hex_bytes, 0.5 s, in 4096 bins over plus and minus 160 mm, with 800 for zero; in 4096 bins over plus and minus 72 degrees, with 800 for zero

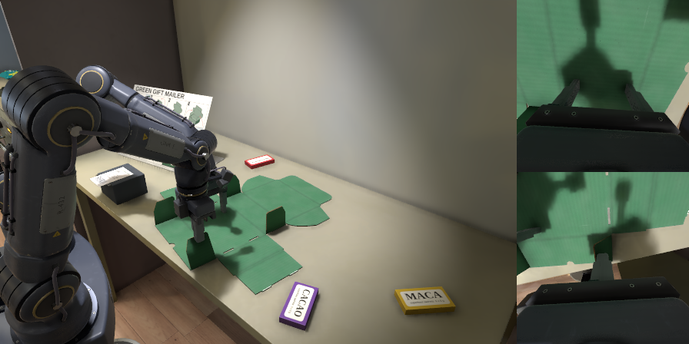R -157 528 678, 0 100 0, 59 0 -80, 0. L -159 585 854, 0 100 0, -81 0 -59, 86. Base. Camera 599, -1 46 89, 100 2 0

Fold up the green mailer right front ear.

8016A79D4800800800FF37FC7FE80180080080036D800800800
